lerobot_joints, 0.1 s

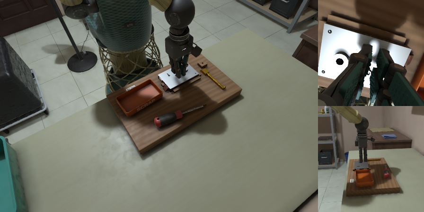R joints 150 0 33 104 -20 -52 33, 661 62 99, 1 0 -100, 17 -99 0, 10. Torso joints 412. Base. Camera 1142 -181 640, -54 17 -82, 38 92 -6
{"j1.pos": 150.3, "j2.pos": -0.3, "j3.pos": 33.3, "j4.pos": 103.7, "j5.pos": -19.9, "j6.pos": -52.0, "j7.pos": 32.7, "grip.pos": 8, "t1.pos": 411.9, "forward.pos": 0.0, "left.pos": 0.0, "turn_left.pos": 0.0}

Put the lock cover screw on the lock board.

{"j1.pos": 150.9, "j2.pos": -1.4, "j3.pos": 34.5, "j4.pos": 102.2, "j5.pos": -18.8, "j6.pos": -53.6, "j7.pos": 33.1, "grip.pos": 0, "t1.pos": 411.7, "forward.pos": -0.2, "left.pos": 0.0, "turn_left.pos": 0.0}
